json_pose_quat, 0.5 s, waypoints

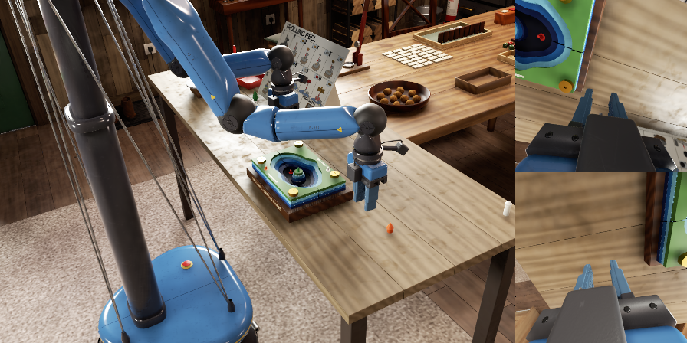R 419 -556 84, -1 1 -100, 0 100 1, 33. L 422 -136 102, 1 0 -100, -12 99 0, 32. Base. Camera -193 -1357 830, 32 78 -54, 90 -43 -8
{"right": {"position": [0.419, -0.556, 0.084], "rotation": [0.004, 0.000, -1.000, -0.005], "gripper": 0.033}, "left": {"position": [0.422, -0.136, 0.102], "rotation": [0.003, -0.059, 0.998, -0.001], "gripper": 0.032}, "base": [0.000, 0.000, 0.000]}

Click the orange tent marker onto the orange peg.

{"right": {"position": [0.462, -0.603, 0.064], "rotation": [0.001, 0.017, -1.000, -0.001]}, "left": {"rotation": [0.003, -0.055, 0.999, 0.000]}}
